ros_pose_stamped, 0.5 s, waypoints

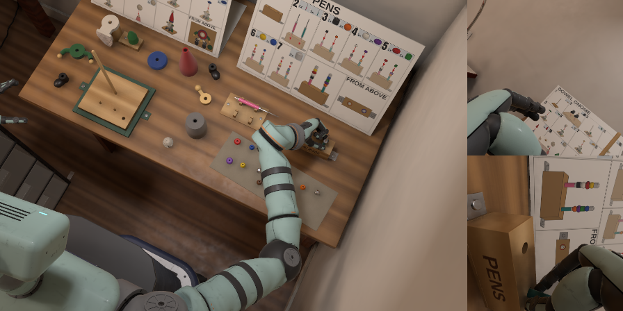R 629 -364 65, 0 -71 -71, 100 0 0, 2, tips 14 29 105, 14 49 106, 6 38 53. L 350 329 210, 72 -69 -1, -69 -72 -9, 81, tips 13 10 103, 18 -89 104, 3 -89 105. Base. Camera 141 -353 1368, 26 13 -96, 44 -90 -1
right_pose: {position: {x: 0.6291, y: -0.3637, z: 0.0653}, orientation: {x: 0.652, y: 0.654, z: -0.271, w: 0.271}}
right_gripper: {position: 0.0020}
right_thumb: {thumb_x: 0.0140, thumb_y: 0.0287, thumb_z: 0.1052}
right_index: {index_x: 0.0137, index_y: 0.0489, index_z: 0.1062}
right_middle: {middle_x: 0.0057, middle_y: 0.0377, middle_z: 0.0534}
left_pose: {position: {x: 0.3499, y: 0.3290, z: 0.2098}, orientation: {x: 0.647, y: -0.294, z: 0.663, w: 0.234}}
left_gripper: {position: 0.0806}
left_thumb: {thumb_x: 0.0127, thumb_y: 0.0103, thumb_z: 0.1033}
left_index: {index_x: 0.0178, index_y: -0.0890, index_z: 0.1043}
left_middle: {middle_x: 0.0034, middle_y: -0.0895, middle_z: 0.1053}
base: {forward: 0.0000, left: 0.0000, turn_left: 0.000}

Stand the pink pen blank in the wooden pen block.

right_pose: {position: {x: 0.6292, y: -0.3637, z: 0.0653}, orientation: {x: 0.652, y: 0.654, z: -0.271, w: 0.271}}
right_gripper: {position: 0.0123}
right_thumb: {thumb_x: 0.0135, thumb_y: 0.0223, thumb_z: 0.1046}
right_index: {index_x: 0.0128, index_y: 0.0564, index_z: 0.1057}
right_middle: {middle_x: 0.0057, middle_y: 0.0362, middle_z: 0.0579}
left_pose: {position: {x: 0.3499, y: 0.3292, z: 0.2097}, orientation: {x: 0.647, y: -0.294, z: 0.663, w: 0.234}}
base: {forward: 0.0000, left: 0.0001, turn_left: 0.000}
